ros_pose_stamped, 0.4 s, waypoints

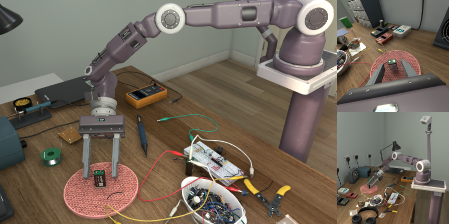R 630 -162 40, 49 66 -57, 80 -60 0, 56. Camera 856 364 563, -54 -65 -53, -77 64 1
pose: {position: {x: 0.6302, y: -0.1624, z: 0.0402}, orientation: {x: -0.793, y: -0.398, z: -0.413, w: 0.206}}
gripper: {position: 0.0558}

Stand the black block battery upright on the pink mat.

pose: {position: {x: 0.6164, y: -0.1808, z: 0.0821}, orientation: {x: -0.793, y: -0.398, z: -0.413, w: 0.206}}
